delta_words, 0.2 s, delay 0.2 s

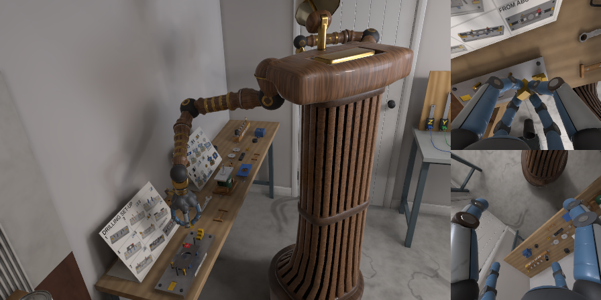R 423 663 2074, 1 100 0, -94 0 33, 195, tips 0 -110 179, 109 0 179, 0 109 179, -109 0 179. L -275 1047 1283, 0 100 0, -14 0 99, 19, tips 0 19 178, 22 1 178, 0 -19 179, -23 1 177. Base. Camera 1195, -4 46 89, 100 8 0

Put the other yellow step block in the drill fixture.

R down 1 away 3 tipaway 0 L left 1 up 1 near 4 ccw 1 close 15t501488493i482497490m507519489r506502497 B500500500
